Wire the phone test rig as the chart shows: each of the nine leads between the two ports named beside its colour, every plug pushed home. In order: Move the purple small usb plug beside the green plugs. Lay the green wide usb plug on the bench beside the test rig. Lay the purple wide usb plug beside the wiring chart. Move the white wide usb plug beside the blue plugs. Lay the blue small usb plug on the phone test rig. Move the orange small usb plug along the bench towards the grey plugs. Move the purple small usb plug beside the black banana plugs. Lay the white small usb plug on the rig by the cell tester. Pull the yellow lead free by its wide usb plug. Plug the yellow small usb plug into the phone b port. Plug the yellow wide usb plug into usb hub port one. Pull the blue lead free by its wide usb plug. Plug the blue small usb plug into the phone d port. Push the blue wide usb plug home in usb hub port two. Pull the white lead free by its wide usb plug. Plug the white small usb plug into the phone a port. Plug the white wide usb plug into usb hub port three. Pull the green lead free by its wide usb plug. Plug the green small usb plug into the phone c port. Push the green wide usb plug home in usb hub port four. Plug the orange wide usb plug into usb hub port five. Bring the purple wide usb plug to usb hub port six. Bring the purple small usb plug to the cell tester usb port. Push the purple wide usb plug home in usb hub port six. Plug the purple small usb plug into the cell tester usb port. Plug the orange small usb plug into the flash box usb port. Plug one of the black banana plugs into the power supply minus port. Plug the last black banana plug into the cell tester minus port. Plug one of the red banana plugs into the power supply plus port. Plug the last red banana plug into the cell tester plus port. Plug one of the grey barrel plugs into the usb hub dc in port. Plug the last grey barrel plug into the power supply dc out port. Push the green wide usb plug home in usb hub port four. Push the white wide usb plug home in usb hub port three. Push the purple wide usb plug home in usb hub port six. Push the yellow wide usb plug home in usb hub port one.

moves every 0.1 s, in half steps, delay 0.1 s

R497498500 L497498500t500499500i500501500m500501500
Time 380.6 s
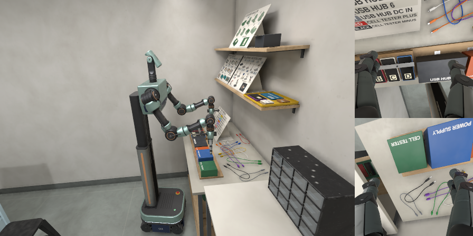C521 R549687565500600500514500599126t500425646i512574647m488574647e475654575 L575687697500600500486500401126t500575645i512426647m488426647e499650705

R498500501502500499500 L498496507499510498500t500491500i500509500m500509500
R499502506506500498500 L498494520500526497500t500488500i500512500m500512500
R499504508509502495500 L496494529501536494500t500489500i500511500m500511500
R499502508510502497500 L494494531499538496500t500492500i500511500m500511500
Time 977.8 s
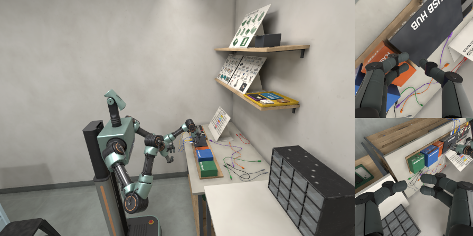C521 R479659503538574555507438579021t500480630i512519631m488518630e432677427 L535709638531590531560456567018t500518645i512483646m488483646e443691613

R483490514505492503500 L528482440470520514500
R480490514504492502500 L522474442470520514500
R482490513504494502500 L516468448473518515500
R486492509 L507476465482512510500
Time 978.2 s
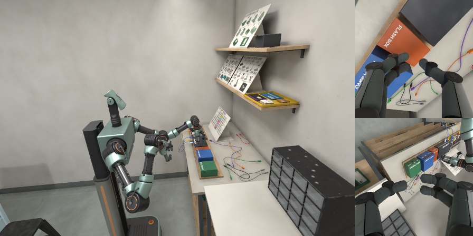C521 R475657506534573559504436577021t500480630i512519631m488518630e433677428 L540705624523597508573477564018t500518645i512483646m488483646e452680613

L500488487
R497498500500498500500
R497498500
hold
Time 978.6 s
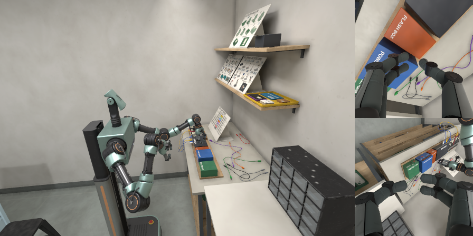C521 R474656506533573560503435576021t500480630i512519631m488518630e434677428 L541703621521598502576483563018t500518645i512483646m488483646e455675613

B500500499
B503504493
B508510481
B514517466
B519522454
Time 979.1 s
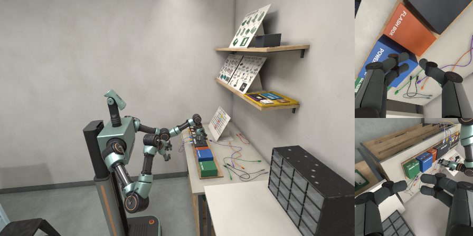C521 R474656505534572560505435576021t500480630i512519631m488518630e432677429 L543702618521598501577483561018t500518645i512483646m488483646e458675613

B525528442
B528532435
B532535427
B533536423
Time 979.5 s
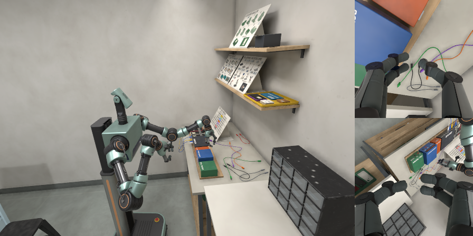C521 R477656501543573554517435574021t500480630i512519631m488518630e422677432 L563703602521598498586483548018t500518645i512483646m488483646e477675610

B534537422
B532536424
B530533430
B527530436
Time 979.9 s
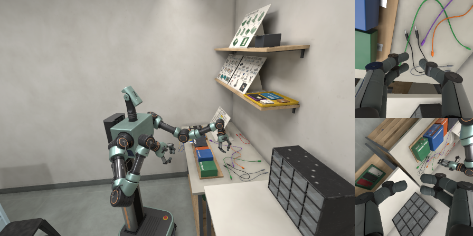C521 R478656494554573543533435569021t500480630i512519631m488518630e410677439 L585703573519598493595483528018t500518645i512483646m488483646e503675600

B524526445
B518521456
B512514470
B506507485
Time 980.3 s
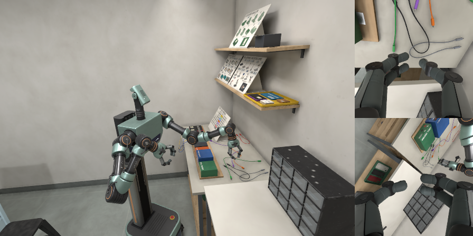C521 R479656489560573533544435562021t500480630i512519631m488518630e401676445 L597703549518598490598483512018t500518645i512483646m488483646e520675589

hold
hold
L497498500
hold
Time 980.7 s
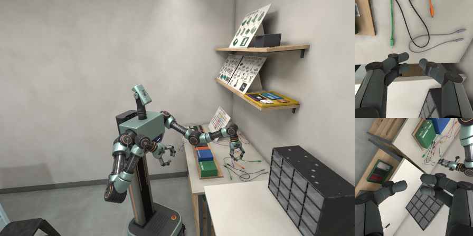C521 R478656488561573532545435561021t500480630i512519631m488518630e400676446 L598703545518598490598483509018t500518645i512483646m488483646e522675587

hold
hold
hold
hold
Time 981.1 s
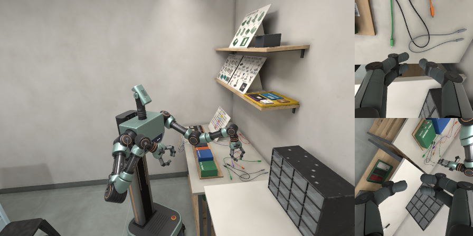C521 R478656488561573532545435561021t500480630i512519631m488518630e400677446 L598703545518598490598483509018t500518645i512483646m488483646e522675587

hold
hold
L482526494495506509500t500499500
L466552487491510518500
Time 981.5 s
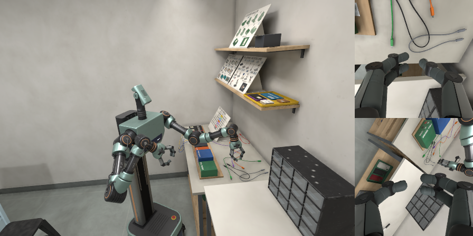C521 R478656488561573532545435561021t500480630i512519631m488518630e400677446 L598703545518598490598483509018t500518645i512483646m488483646e522675587

L454566486491512523500
L452562486489512525500
L453556487488512523500
L454552489488510523500
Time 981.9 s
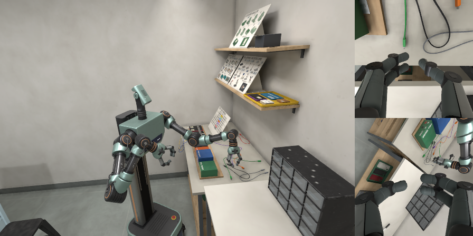C521 R478656488561573532545435561021t500480630i512519631m488518630e400677446 L589715542502598483600498502017t500517645i512483646m488483646e520679588

L471532493492506515500
L489510499
hold
hold
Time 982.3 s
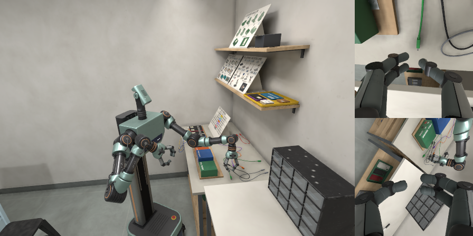C521 R478656488561573532545435561021t500480630i512519631m488518630e400677446 L583723540491597477600509497017t500517645i512483646m488483646e519681590

hold
L501524507
L505550512500498500500
L506564516500496500500
L506560516
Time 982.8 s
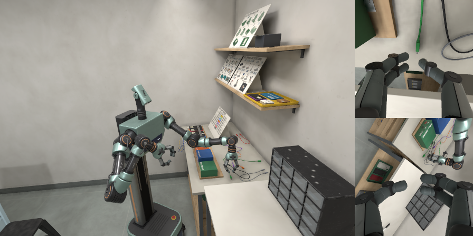C521 R478656488561573532545435561021t500480630i512519631m488518630e400677446 L583728540491597477600509497017t500517645i512483646m488483646e519682591

L503544510
L501528504
L498518501
L496516501
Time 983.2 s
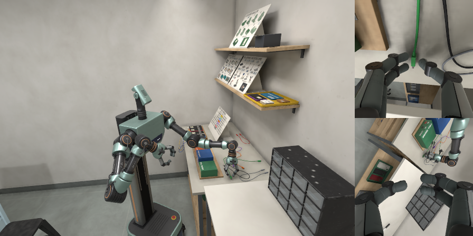C521 R478656488561573532545435561021t500480630i512519631m488518630e400677446 L585738542491597477600509499017t500517645i512483646m488483646e519683592

L498510501
L498502501
hold
L497498503
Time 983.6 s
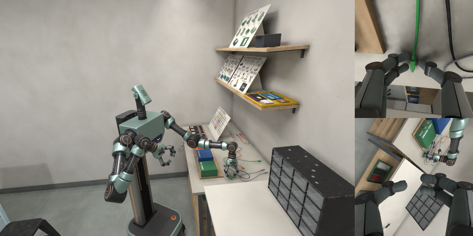C521 R478656488561573532545435561021t500480630i512519631m488518630e400677446 L585740542491597477600509499017t500517645i512483646m488483646e518683592

hold
Lt500496500i500504500m500504500
L497500503500498500500
L498502504t500496500i500504500m500505500
Lt500496500i500505500m500505500
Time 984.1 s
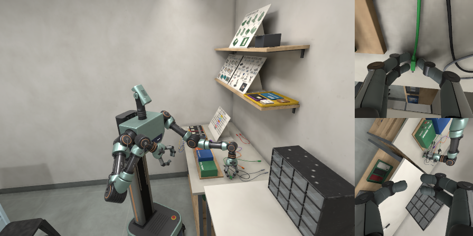C521 R478656488561573532545435561021t500480630i512519631m488518630e400677446 L584740542491597477600509499011t500514645i512486646m488486646e518684592

Lt500496500m500505500
L498502501t500496500i500505500m500505500
Lt500501500i500505500m500499500
Lt500499500i500501500m500502500
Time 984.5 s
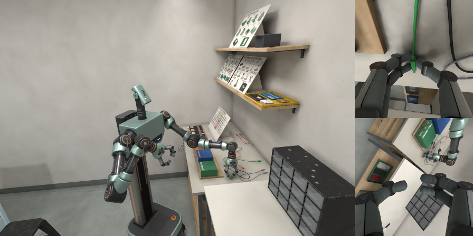C521 R478656488561573532545435561021t500480630i512519631m488518630e400677446 L584740542491597477600509499005t500511646i512488647m488489647e518684592

Lt500493497i500505498m500507497
Lt500485494i500510496m500512495
Lt500480490i500515493m500517492
hold
